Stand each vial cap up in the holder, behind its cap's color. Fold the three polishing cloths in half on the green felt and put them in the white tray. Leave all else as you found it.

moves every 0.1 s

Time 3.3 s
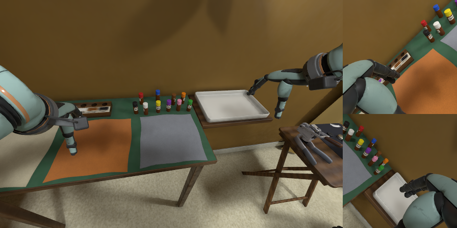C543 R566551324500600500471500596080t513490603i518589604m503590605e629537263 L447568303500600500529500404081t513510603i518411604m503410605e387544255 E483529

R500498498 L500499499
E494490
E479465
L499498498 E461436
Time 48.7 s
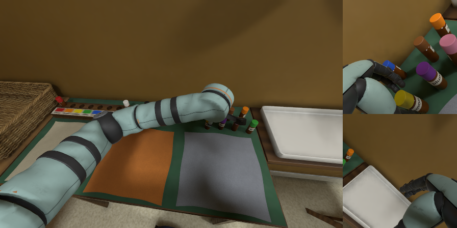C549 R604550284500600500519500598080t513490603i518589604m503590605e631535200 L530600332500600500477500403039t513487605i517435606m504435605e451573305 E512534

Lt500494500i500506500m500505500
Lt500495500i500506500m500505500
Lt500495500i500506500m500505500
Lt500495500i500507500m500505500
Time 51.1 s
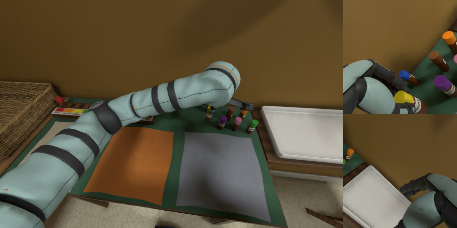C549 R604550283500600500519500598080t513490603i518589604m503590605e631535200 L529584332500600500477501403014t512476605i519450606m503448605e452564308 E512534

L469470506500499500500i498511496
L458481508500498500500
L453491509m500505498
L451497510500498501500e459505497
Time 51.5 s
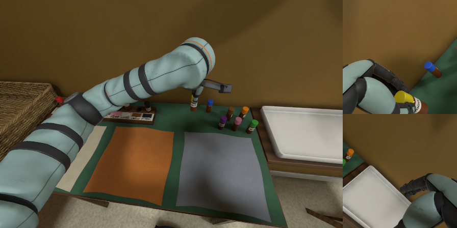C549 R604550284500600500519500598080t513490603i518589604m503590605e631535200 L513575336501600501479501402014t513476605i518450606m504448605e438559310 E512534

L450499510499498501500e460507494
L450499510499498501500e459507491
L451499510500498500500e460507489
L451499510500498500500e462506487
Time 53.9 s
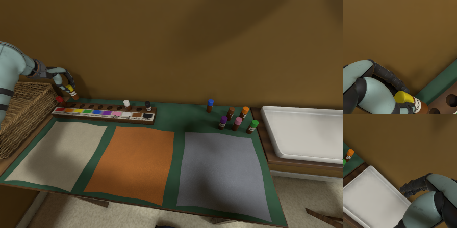C549 R604550284500600500519500598080t513490603i518589604m503590605e631536200 L391583363500600500492500400014t513476605i518450606m503448605e380570274 E512534

L498525500e504515497
L500517499e504511498
L501510498
L501504498
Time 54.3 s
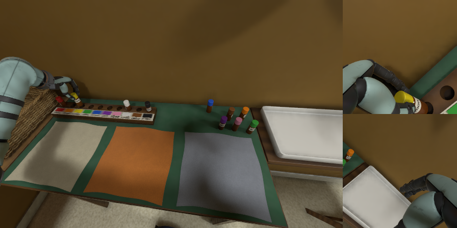C549 R604550284500600500519500598080t513490603i518589604m503590605e631535200 L390592363500600501492500400014t513476605i518450606m503448605e381575272 E512534

L500500499
hold
hold
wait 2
L501498499
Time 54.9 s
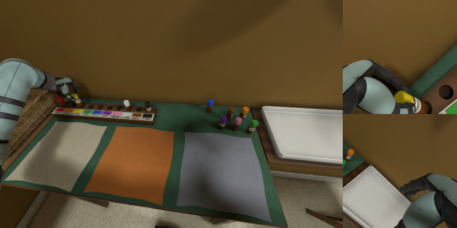C549 R604550284500600500519500598080t513490603i518589604m503590605e631535200 L390592363500600501492500400014t513476605i518450606m503448605e381576272 E512534

L502498499
hold
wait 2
L500499498
L501501498
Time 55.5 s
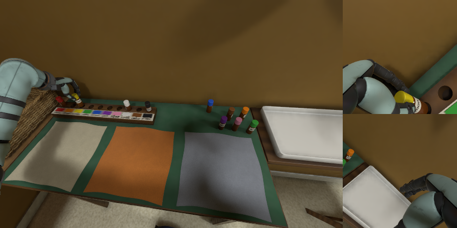C549 R604550284500600500519500598080t513490603i518589604m503590605e631535200 L390592363500600501492501400014t513476605i518450606m503448605e381576272 E512534

L501502498
L501503498
L500504499
L500504499
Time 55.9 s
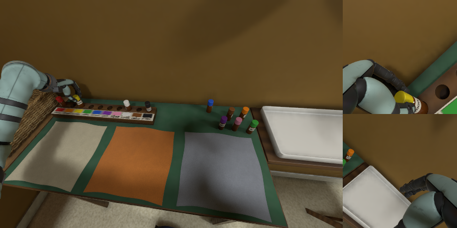C549 R604550284500600500519500598080t513490603i518589604m503590605e631535200 L391594363500600501492501400014t513476605i518450606m503448605e382577272 E512534

L500504499
L500504499
L500503499
L500503499
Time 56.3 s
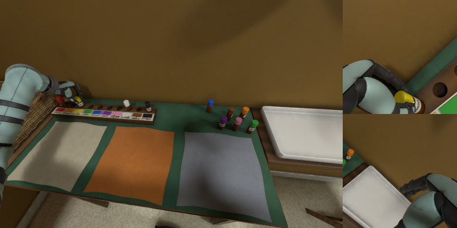C549 R604550284500600500519500598080t513490603i518589604m503590605e631535200 L391597363500600500492500400014t513476605i518450606m503448605e382578271 E512534

L500504499
L500504499
L500503499
L500498499
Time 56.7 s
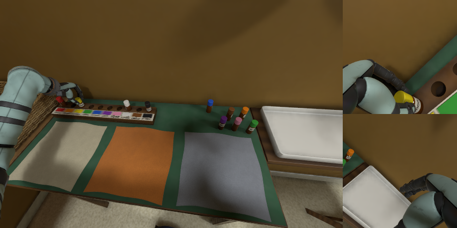C549 R604550284500600500519500598080t513490603i518589604m503590605e631536200 L391598363500600501492501400014t513476605i517450606m503448605e382579271 E512534

hold
hold
hold
hold
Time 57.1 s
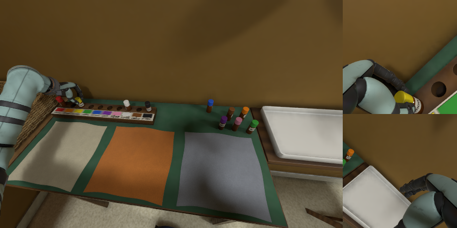C549 R604550284500600500519500598080t513490603i518589604m503590605e631535200 L391598363500600501492500400014t513476605i517450606m503448605e382578271 E512534

Lt500484495
L500499499t500489497i500508497m500503499
Lt500497500i500502500m500501500
Lt501501500i500499500m500499500
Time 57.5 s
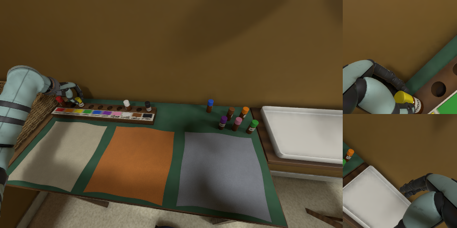C549 R604550284500600500519500598080t513490603i518589604m503590605e631535200 L391598363500600501492501400015t512476605i518450606m503448605e382578271 E512534

Lt501501500i499498500
Lt501502500i500498500m500498500
Lt500502500i500497500m500497500
Lt500506500i500491500m500493500
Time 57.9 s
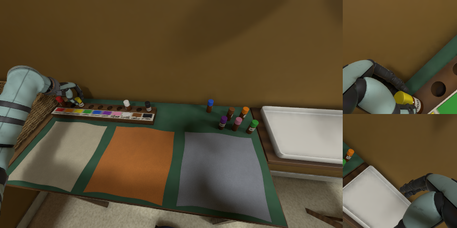C549 R604550284500600500519500598080t513490603i518589604m503590605e631535200 L391598363500600500492500400020t513479605i518447606m503445605e382579271 E512534

Lt500508499i500488499m500491500
Lt500506499i500491499
Lt500503500
hold
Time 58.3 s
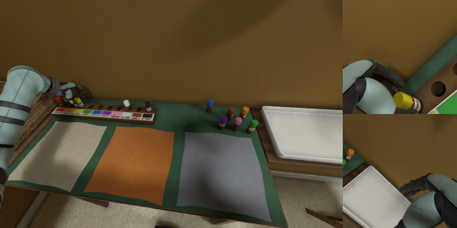C549 R604550284500600500519500598080t513490603i518589604m503590605e631535200 L391598363500600501492500400037t513486605i518436605m503437605e382579271 E512534

hold
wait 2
L500492499
L500484499
L501476499
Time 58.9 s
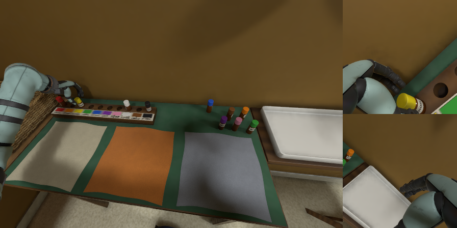C549 R604550284500600500519500598080t513490603i518589604m503590605e631535200 L391595363499600501492501400037t513486605i518436605m503436605e382577271 E512534

L504471498
L517473496
L532479494
L543487493500504500500
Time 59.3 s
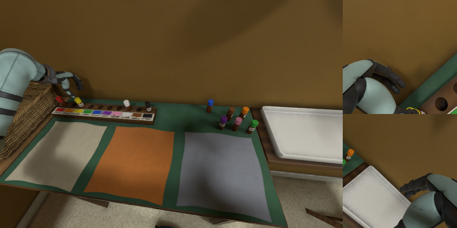C549 R604550284500600500519500598080t513490603i518589604m503590605e631535200 L398585362499600501493501400037t513486605i518436605m503436605e381571274 E512534

L549495492501508500500e508505509
L551498491501512500500e511509510
L550499491501515500500e512508511
L550499491502517500500e513507512
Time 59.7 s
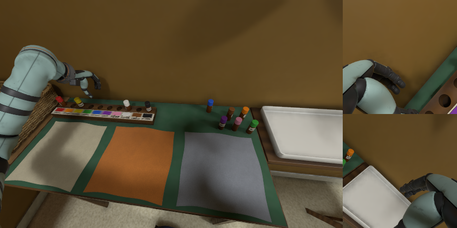C549 R604550284500600500519500598080t513490603i518589604m503590605e631535200 L420584359498600502476502403037t513486605i518436605m503436605e384574277 E512534

L551499491502517500500e515508513
L551498491502517500500e517508515
L550498491502517501500e519507516
L550499491502516500500e521507517
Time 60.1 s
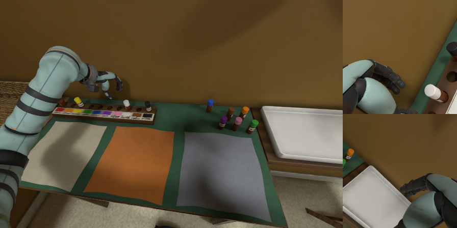C549 R604550284500600500519500598080t513490603i518589604m503590605e631535200 L442583355497600506452504412037t513486605i518436605m503436605e391576283 E512534

L551499491502516500500e523507517
L550499492502517500500e526506517
L550498492502517500500e528506517
L550498492502516500500e530506518
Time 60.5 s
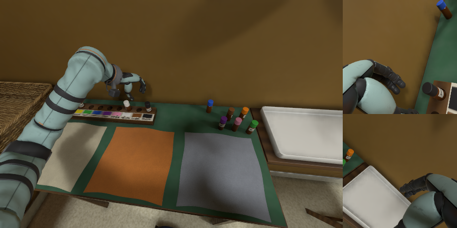C549 R604550284500600500519500598080t513490603i518589604m503590605e631535200 L465584352498600509432506427037t513486605i518436605m503436605e401579291 E512534

L550499493502516500500e531505517
L549499494502517500500e534503516
L549498495502517501500e536502515
L550498497503516501500
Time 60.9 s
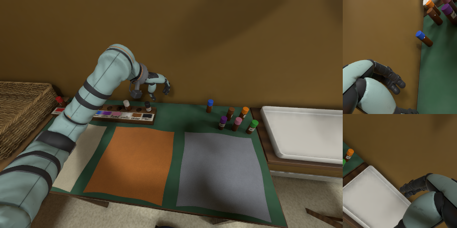C549 R604550284500600500519500598080t513490603i518589604m503590605e631535200 L487584350499599512416506446037t513486605i518436605m503436605e416580298 E512534

L550498499503515500500
L549499500502513500500
L550499501501510500500
L549498503e545495507
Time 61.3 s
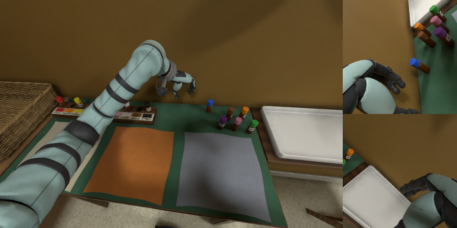C549 R604550284500600500519500598080t513490603i518589604m503590605e631535200 L509584351501599515407506464037t513486605i518436605m503436605e433577304 E512534

L549498504501501499500
L548502504
L544507504
L529518502
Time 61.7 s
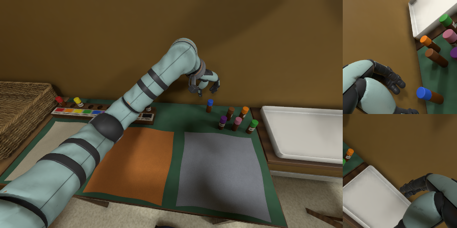C549 R604550283500600500519500598080t513490603i518589604m503590605e631535200 L531585353501599515406506466037t513486605i518436605m503436605e452573305 E512534

L514528501
L504528500
L499523500
L498515499
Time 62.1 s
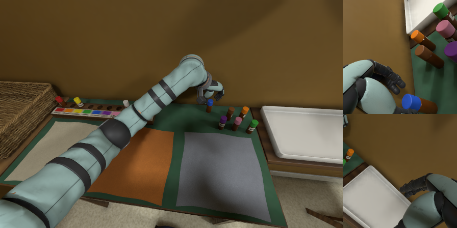C549 R604550283500600500519500598080t513490603i518589604m503590605e631535200 L535597353501599515407507465037t513486605i518436605m503436605e454579302 E512534

L499508499
hold
hold
hold
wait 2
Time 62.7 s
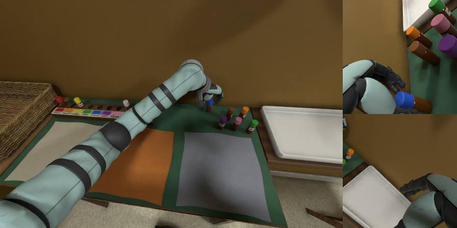C549 R604550283500600500519500598080t513490603i518589604m503590605e631535200 L535600353501599516407507465037t513486605i518436605m503436605e454580302 E512534

L497499499
hold
hold
hold
Lt500493499i500504500m500505500
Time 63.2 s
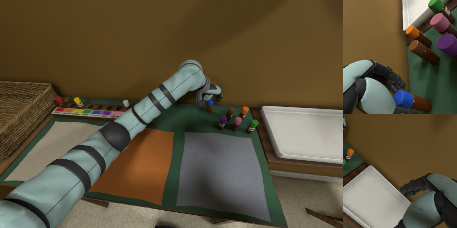C549 R604550283500600500519500598080t513490603i518589604m503590605e631535200 L534600353501599516407507465037t513486605i518436605m503436605e453580302 E512534

Lt500493499
Lt500494500i500504500m500505500
Lt500497500i500504500m500505500
Lt500497500i500504500m500505500
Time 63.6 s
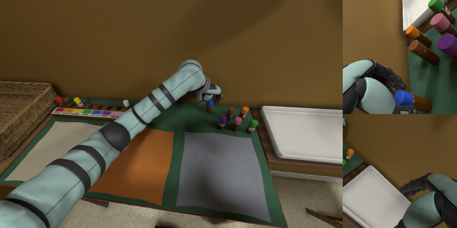C549 R604550283500600500519500598080t513490603i518589604m503590605e631535200 L535600353501599516407507465025t513479604i518441605m503442605e453580302 E512534

Lt500497500i500504500m500505500
Lt500497500i500504500m500505500
Lt500497500i500504500m500505500
Lt500501500i500504500m501500500
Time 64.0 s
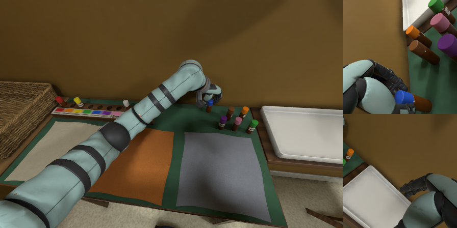C549 R604550283500600500519500598080t513490603i518589604m503590605e631535200 L535600353502599516407507465018t513477604i518446605m503447606e453580302 E512534

Li500504500
Li500504500
Lt500493498i500501499m500504499
Lt501487497i500503498m500505498
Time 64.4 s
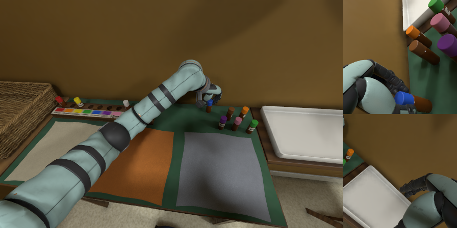C549 R604550283500600500519500598080t513490603i518589604m503590605e631535200 L535600353502599516407507465018t513478604i518448605m504447605e453580302 E512534

Lt501491498i500501499m500504499
Lt501491498i500504499m500504499
Lt500490498i500505499
Li499506498m500505498
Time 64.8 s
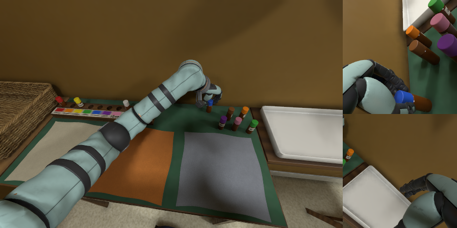C549 R604550283500600500519500598080t513490603i518589604m503590605e631535200 L535600353501599516407507465015t513475604i518448605m504447606e453580302 E512534

Lt500489497i499506498m500506498
Li499507498
L499494500
L499488500
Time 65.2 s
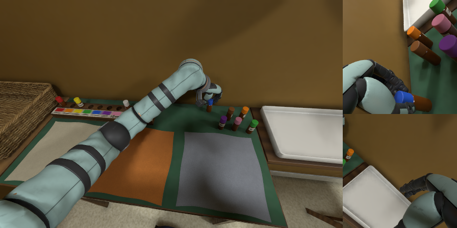C549 R604550283500600500519500598080t513490603i518589604m503590605e631535200 L535598353502599515407507465015t513476604i517448605m503448606e454580302 E512534

L499481499
L499473499
L497466498
L492460498
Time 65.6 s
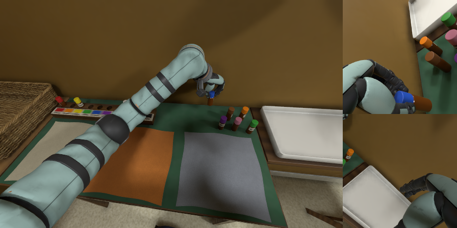C549 R604550283500600500519500598080t513490603i518589604m503590605e631535200 L534586353502599516407507465015t513476604i517448605m503448606e454574304 E512534

L482461497
L468469495t500488496
L457481494499499500500t500486496i500507498m500507497
L451491494499498500500t500485495i500508497
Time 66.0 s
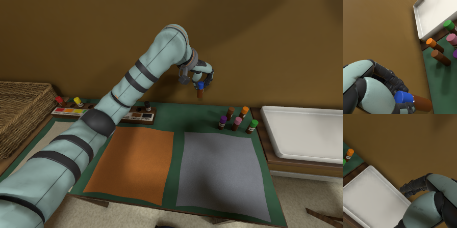C549 R604550283500600500519500598080t513490603i518589604m503590605e631535200 L519575351502599516407507464015t513475604i517448605m503448605e444571307 E512534

L449497495500494500500e462510495
L449499496500490500500t501485495m501507497e462510493
L450499497499487500500e462506492
L449500499499486501500e462503491
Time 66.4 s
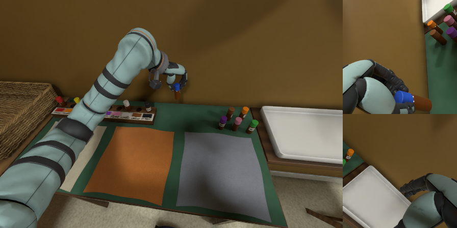C549 R604550284500600500519500598080t513490603i518589604m503590605e631536200 L498575350500599516414508450014t513475604i518448605m503448605e427575304 E512534

L449500501499486501500e463501489
L449500503499486500500e465501488
L449499504499485500500e466500487
L449499505499485501500e468498486
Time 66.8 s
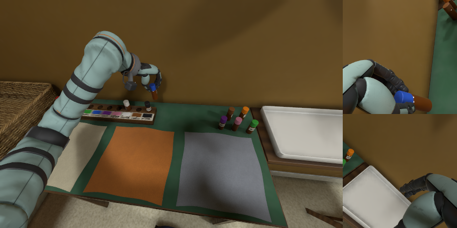C549 R604550283500600500519500598080t513490603i518589604m503590605e631536200 L476575351496599515427508432014t513475604i518448605m503448605e411575298 E512534

L449499506500486501500e470498484
L450499505500486500500e472498483
L449500505500486500500e474498483
L450499506500486501500e476497484
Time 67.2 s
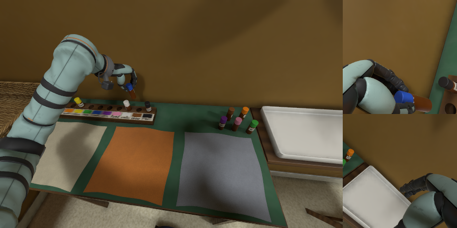C549 R604550284500600500519500598080t513490603i518589604m503590605e631536200 L454576354493599514443508419014t513475604i518448605m503448605e398574291 E512534

L450499506500486501500e478496484
L451499506500486500500e480496484
L451498506500486500500e483496484
L450498506500486501500e485497486
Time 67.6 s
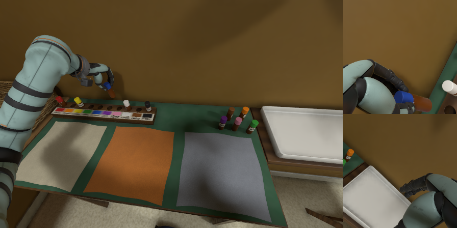C549 R604550284500600500519500598080t513490603i518589604m503590605e631536200 L432575357491599512461508408014t513475604i518448605m503448605e388573283 E512534

L451501505500488501500e487500486
L453508505500493501500e490505485
L462516504500497501500
L477526502
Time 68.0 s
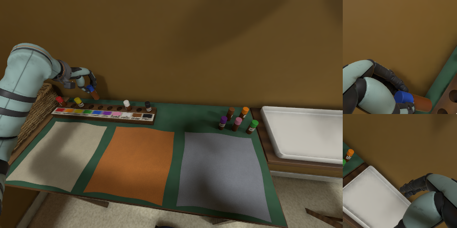C549 R604550284500600500519500598080t513490603i518589604m503590605e631536200 L414581359489599511470507405014t513475604i518448605m503448605e383574276 E512534

L490529500
L497525500
L500517499
L501510499
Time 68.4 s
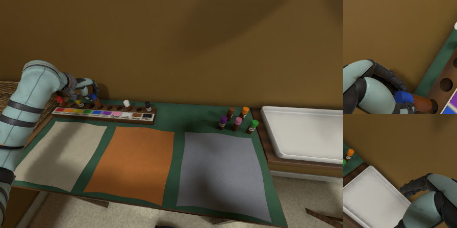C549 R604550284500600500519500598080t513490603i518589604m503590605e631535200 L412591360489599511470507405014t513475604i518448605m503448605e384580272 E512534

L500505499
hold
Lt500485496m500508497
hold
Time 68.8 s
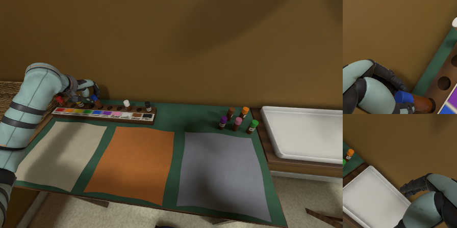C549 R604550284500600500519500598080t513490603i518589604m503590605e631535200 L412592360489599511470507405014t513475604i518449604m503448605e384581272 E512534

hold
hold
hold
L501498499
hold
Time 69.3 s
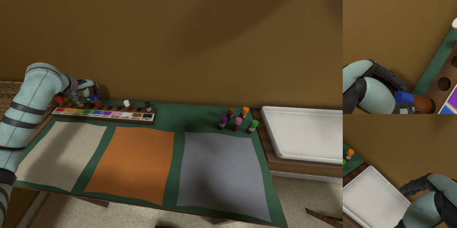C549 R604550284500600500519500598080t513490603i518589604m503590605e631535200 L413592360489599511470507405014t513475604i518449604m503448605e384581272 E512534

hold
hold
L500500498
L500501497
L500502497
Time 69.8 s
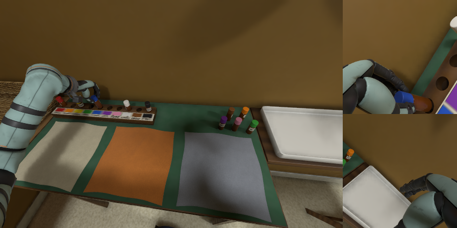C549 R604550284500600500519500598080t513490603i518589604m503590605e631535200 L413593359489599511470507405014t513475604i518449604m503448605e384582271 E512534

L500504498
L500504499e504507500
L499504499i499507498m501508496
L499504499
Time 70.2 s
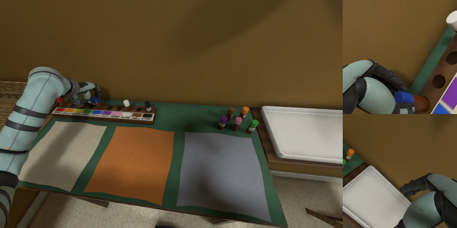C549 R604550284500600500519500598080t513490603i518589604m503590605e631535200 L413595359489599511470507405014t513475604i517448605m503448605e385584271 E512534

L500504499
L500503499
L500503499
L500504499
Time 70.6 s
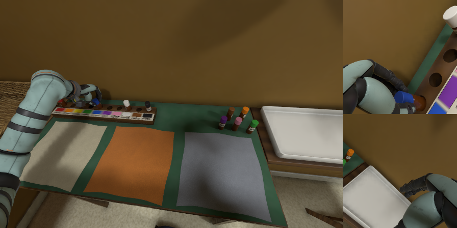C549 R604550284500600500519500598080t513490603i518589604m503590605e631535200 L413598359489599511470507405015t513476604i517448605m503448605e385585270 E512534

L500504499
L500498499
hold
L499499500
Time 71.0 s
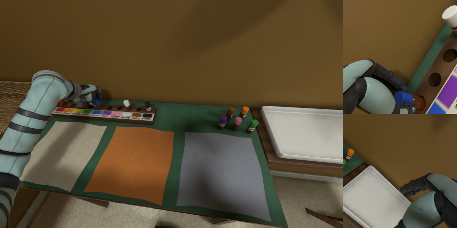C549 R604550284500600500519500598080t513490603i518589604m503590605e631535200 L413598359489599511470507405015t513476604i517448605m503448605e385585270 E512534

hold
hold
hold
Lt499485495
Lt499493498i500503499m500504499
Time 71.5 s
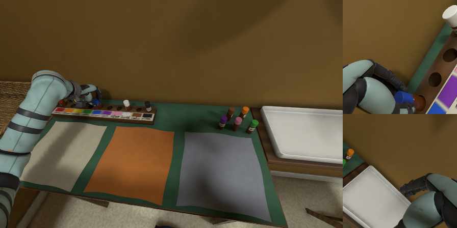C549 R604550284500600500519500598080t513490603i518589604m503590605e631535200 L413598359489599511470507405015t513476604i517448605m503448605e385585270 E512534

Lt500501500i500499500m500499500
hold
Lt500501500i500498500m500498500
Lt500502500i500498500m500498500
Lt500503500i500497500m500497500
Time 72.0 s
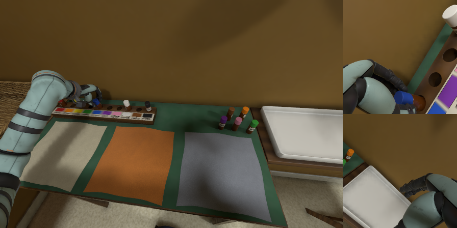C549 R604550284500600500519500598080t513490603i518589604m503590605e631535200 L413598359489599511470507405020t512478605i517446605m503445605e385585270 E512534

Lt500509500i500491501m500490500
Lt500509500i500489501m500489500
hold
hold
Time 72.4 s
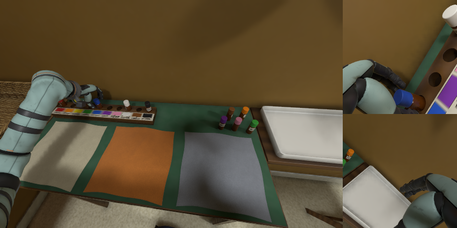C549 R604550284500600500519500598080t513490603i518589604m503590605e631535200 L413598359489599511470507405039t512487605i517435606m503435605e385585270 E512534

hold
hold
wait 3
L500492499
L500484499
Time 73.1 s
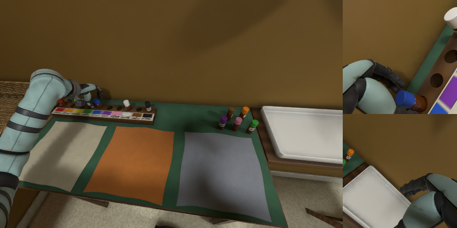C549 R604550284500600500519500598080t513490603i518589604m503590605e631535200 L413596359489599511470507405040t512487605i517434606m503434605e385584270 E512534

L501476499
L504472498
L516474495
L530479492
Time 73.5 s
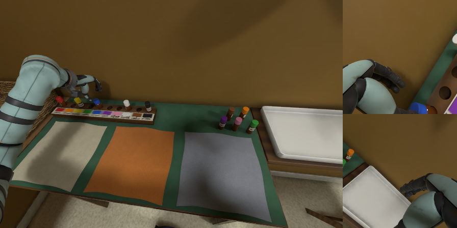C549 R604550284500600500519500598080t513490603i518589604m503590605e631535200 L418586358489599511470507405040t512487605i517434606m503434605e384578274 E512534

L542487490500499499500e510496516
L547494489499499498500e514501517
L549498489499499498500e517501519
L549499489498498498500e519500521
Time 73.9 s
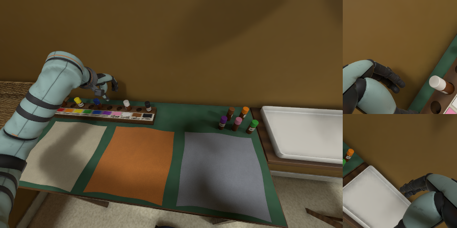C549 R604550284500600500519500598080t513490603i518589604m503590605e631535200 L439584354490599510472507404040t512487605i517434606m503434605e389577281 E512534

L549498488498498498500e522499522
L549498488499498498500e524500522
L549498488499498498500e527500522
L549498488498499497500e530500522
